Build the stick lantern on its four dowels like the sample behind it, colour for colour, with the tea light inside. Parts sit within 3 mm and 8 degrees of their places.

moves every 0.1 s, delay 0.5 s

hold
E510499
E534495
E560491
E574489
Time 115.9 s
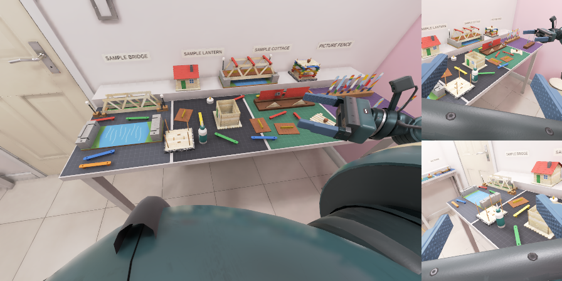C549 R556558328412507546546499589110e599596241 L427537272571507570570511429110e395590185 E481549

E565491
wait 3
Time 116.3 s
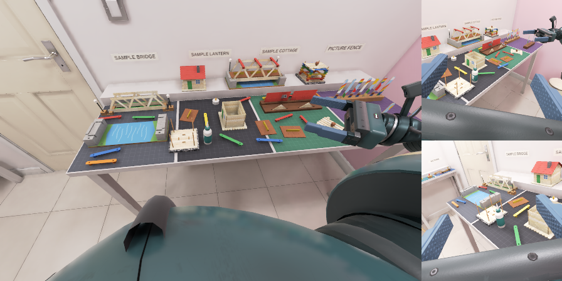C548 R566559321417507555555499583110e599597230 L432537279578507562562511422110e391590197 E487548

hold
hold
hold
hold
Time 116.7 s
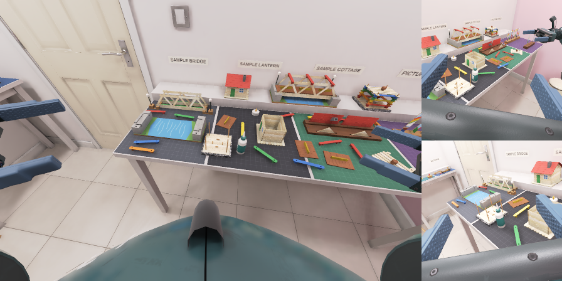C546 R585559303431507572572499569110e597597207 L445538292590507544543511410110e387591220 E500546

B502500499
B510501496
B523502492
B536502487
B546502483
B555503479
B561503477
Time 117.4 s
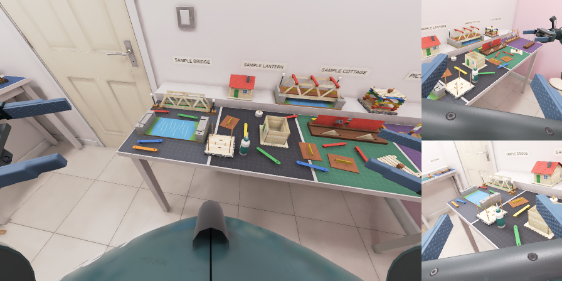C546 R585559303432507573573499569110e597597208 L445538293590507543543511410110e387591222 E500546

B565503475
B566503475
B565503476
B560503477
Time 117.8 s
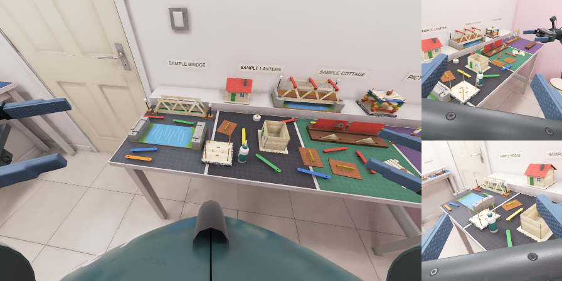C546 R585559303432507573573499569110e596597209 L445538293590507543543511410110e386591225 E500546

B554503479
B545503483
B534502487
B522501492
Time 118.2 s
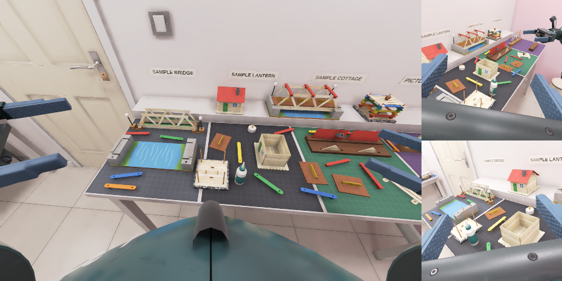C546 R585559303432507573573499569110e597597209 L445538293590507543542511410110e386591225 E500546

hold
hold
hold
hold
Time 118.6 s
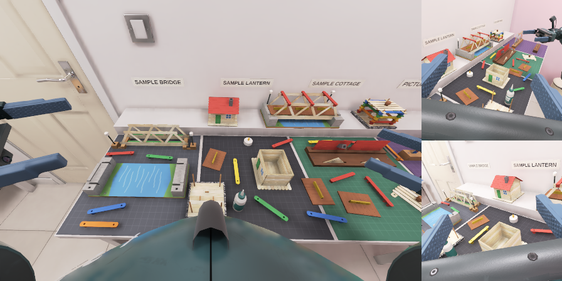C547 R585559303432507573573499569110e597597207 L445538293590507543542511410110e386590223 E500546

hold
hold
hold
R494506508497502497460
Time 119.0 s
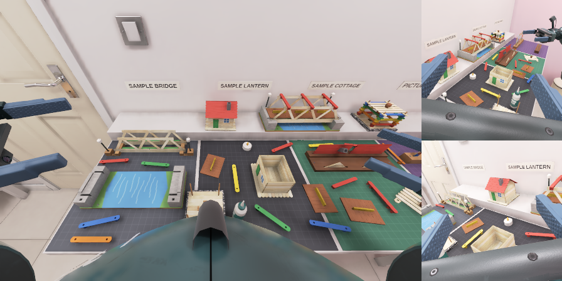C546 R585559303432507573573499569110e597597207 L445538293590507543542511410110e387591221 E500546

R488513517493504494500
R483520525490505491500
R480524530488506490500
R479525532487507489500
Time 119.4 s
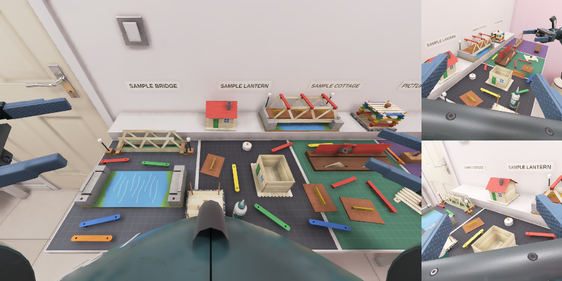C546 R585559303432507573573499569110e597597207 L445538293590507543542511410110e387591221 E500546

R478525532486508489500
R478525532486508490500
R479525531486507490500e532474542
R480524530486507491500e527475549
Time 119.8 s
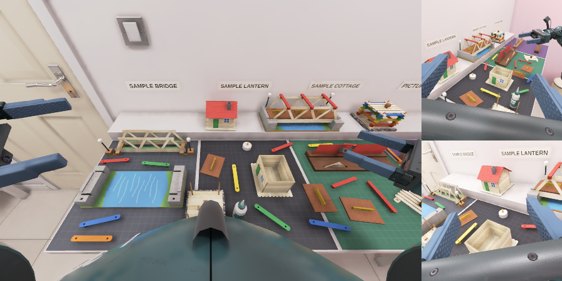C546 R579567313438524575577499564078e604593208 L445538293590507543543511410110e387591221 E500546

R481523529486507491500e520477554
R484521527487507492500e507489555
R484521526487507492500e492506556
R483522526486507493500e480516557
